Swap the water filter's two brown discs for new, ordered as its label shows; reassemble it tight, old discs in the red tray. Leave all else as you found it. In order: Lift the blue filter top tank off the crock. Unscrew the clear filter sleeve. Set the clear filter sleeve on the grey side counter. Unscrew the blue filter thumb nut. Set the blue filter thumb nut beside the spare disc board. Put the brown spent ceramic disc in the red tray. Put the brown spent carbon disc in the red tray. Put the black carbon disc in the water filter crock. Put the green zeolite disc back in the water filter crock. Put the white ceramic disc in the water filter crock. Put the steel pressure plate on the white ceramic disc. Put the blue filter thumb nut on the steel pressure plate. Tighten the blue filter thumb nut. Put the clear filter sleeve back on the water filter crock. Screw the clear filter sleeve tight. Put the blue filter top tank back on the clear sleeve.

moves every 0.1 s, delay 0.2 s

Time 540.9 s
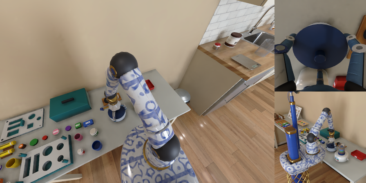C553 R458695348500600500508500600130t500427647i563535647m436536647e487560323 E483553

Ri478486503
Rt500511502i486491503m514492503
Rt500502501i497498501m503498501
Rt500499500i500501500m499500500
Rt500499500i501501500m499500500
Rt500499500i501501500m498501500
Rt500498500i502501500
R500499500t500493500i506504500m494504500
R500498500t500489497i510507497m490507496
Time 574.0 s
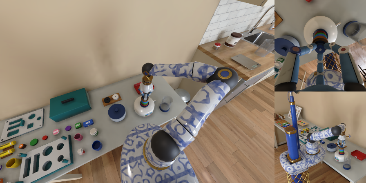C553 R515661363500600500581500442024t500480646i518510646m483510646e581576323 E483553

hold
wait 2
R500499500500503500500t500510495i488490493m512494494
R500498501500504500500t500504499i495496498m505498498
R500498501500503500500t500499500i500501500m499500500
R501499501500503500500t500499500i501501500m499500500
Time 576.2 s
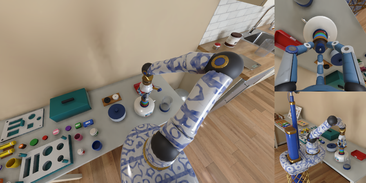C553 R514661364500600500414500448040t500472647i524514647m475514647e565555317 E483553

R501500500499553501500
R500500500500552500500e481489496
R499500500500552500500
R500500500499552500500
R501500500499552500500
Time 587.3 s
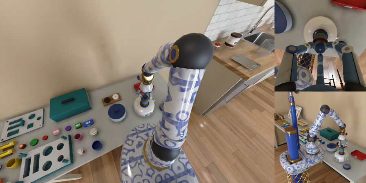C553 R514661363499600500600501490040t500472647i525514646m476514647e530539309 E483553

R500500500500553500500
R500500500499553500500
R500500500499549500500
R500500500500530500500
R500499500500510500500
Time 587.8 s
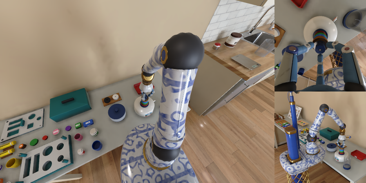C553 R514661363499600500555500416040t500472647i525514646m476514647e526539308 E483553

hold
R500500500
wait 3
R500501500
hold
hold
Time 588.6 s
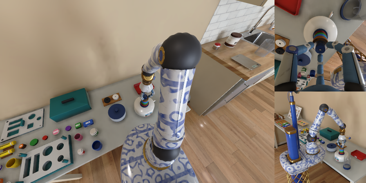C553 R514661363499600500540500408040t500472647i525514646m476514647e524539308 E483553

hold
R500500500500499500500t500506500i496498500m504497500
R500500500500497500500
Rt500506500i496498500m504497500
Rt500506500i496498500m504498500
Rt500506500i496498500m504498500
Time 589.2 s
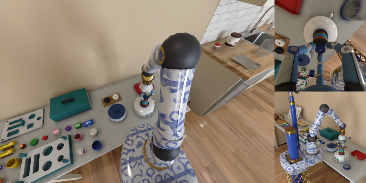C553 R514661363500600500542500409033t500476647i522513646m479512647e524539308 E483553

R500499500500498500500t500501499i496498500m504498500
R501500499500491500500t500502499i499500500m501499500
R501500499500483500500t500507497i494497497m507496497
R500500500500473500500t500512495i490493494m512494493
R500500500501463500500t500515493i487491492m517492491
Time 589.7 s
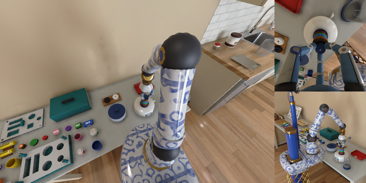C553 R514661363500600500547500412027t500479647i519511647m481510647e524539308 E483553

R500499500501455500500i487491493m516492492
R500499499500451500500t500514494e511501501
R501499500500448500500
R501499500500448500500
R501499500501448500500
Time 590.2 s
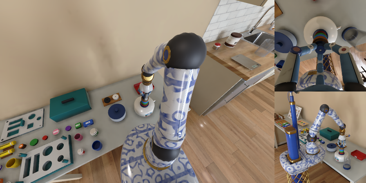C553 R514661363500600500594500465024t500481646i517510646m483510646e528539309 E483553

R501499500501448500500
R501499500500448500500e513502502
R500499500500448499500
R501499500500448500500
R500499500500448500500
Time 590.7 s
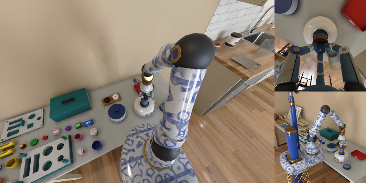C553 R514661363500600500581500559024t500481647i517510646m483510646e534540309 E483553

R500499500501448500500e515503502
R500499500501448500500
R500499501500448500500
R500499501500448500500
R500499500500448500500
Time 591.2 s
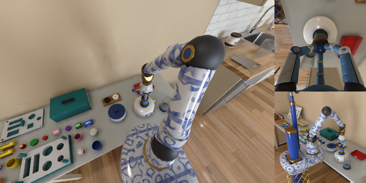C553 R514661363500600501496499600024t500481647i517510646m483510646e541542311 E483553

R500499500500448500500e519508503
R500499500500448500500i488490493m515491492
R500499500501447500500
R499499500500447500500
R499499500500448500500e523512506
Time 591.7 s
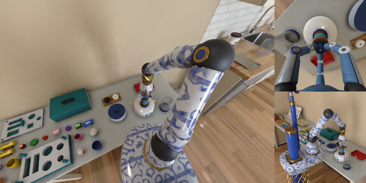C553 R514661363500600500415500552024t500481647i518511646m483510646e550545312 E483553

R499499500500448500500
R500499499500448500500
R499499499500448500500
R500499499501448500500
R500499499501448501500e522519505
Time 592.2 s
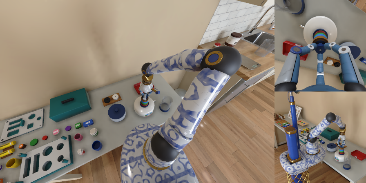C553 R514661363500600500410500457024t500481647i518510646m483510646e561552315 E483553

R500499499500448500500
R500499499500448500500
R500499499500448500500
R500498499500448500500t500513494m514490492e517521506
R500498499500448500500
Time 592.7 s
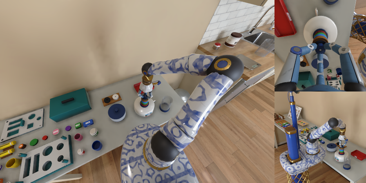C553 R515661363500600500485500401024t500481647i518510646m483510646e571561318 E483553

R500499499501447500500
R500498499501451500500
R500498500500470500500
R500499500500489500500
hold
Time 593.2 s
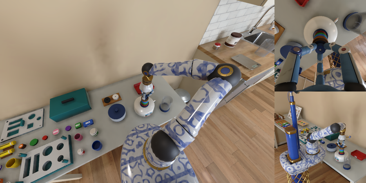C553 R514661363500600501573501431024t500481647i518510646m482509646e579571321 E483553

hold
R500498500500502500500t500507497i494495497m508495496
R500498500500503500500t500501500i499500500m501500500
R500499500500503500500t500499500i501500500m499500500
R501499500500503500500t500498500i501501500m499500500
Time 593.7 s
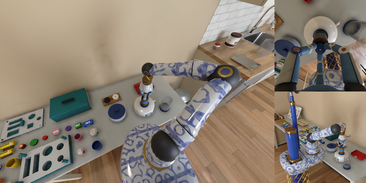C553 R514661363500600500578500438025t500480647i518510646m482510647e579572321 E483553

R501499499500508500500t500498499i502501499m498500499
R500499499499515500500t500498499m498501499e498497499
R500500500499525500500t500493499i505503500m495503499
R500500500500536500500
R499500500500545500500t500496500i503502501m497502501e489484496
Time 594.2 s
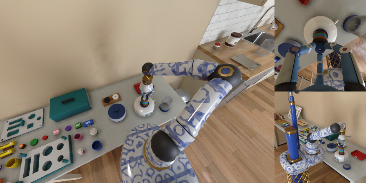C553 R515660363500600500566500424031t500477647i520511646m480511646e578570321 E483553

R499500500500551500500
R500500500499554500500
R500500500499555500500
R500500500500555500500e484482494
R500500500500554500500
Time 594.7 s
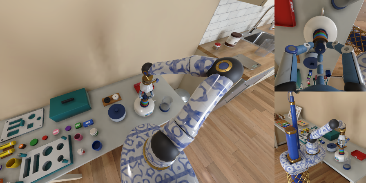C553 R514660363500600500492500400040t500472646i524514647m476514647e572562319 E483553

R501500500500554500500
R500499500500554500500
R500499500499555500500
R500500500499555500500e481487495
R500500500500554500500
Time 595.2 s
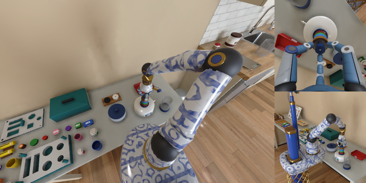C553 R515661363500600501410500456040t500472646i524514647m476514647e561552315 E483553

R500500500500554500500
R500499500500554500500
R500499500500554500500e483492496
R500500500500554501500
R500500500499555501500
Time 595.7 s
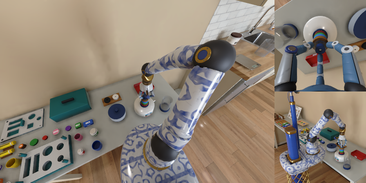C553 R514660363500600501422500562040t500472646i524514647m476514647e548544312 E483553

R500500500499554500500
R500500500500554500500
R500499500500554500500
R500499499500555500500e488497497
R500500500500554500500
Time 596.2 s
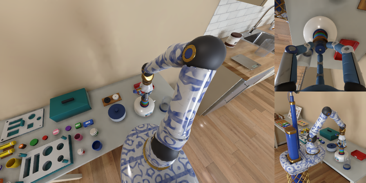C553 R514661363500600500503500600040t500472646i524514647m476514647e540541310 E483553

R501500500500554500500
R500500500500554500500
R500500500500554500500
R500500500499554500500
R500499500500550500500
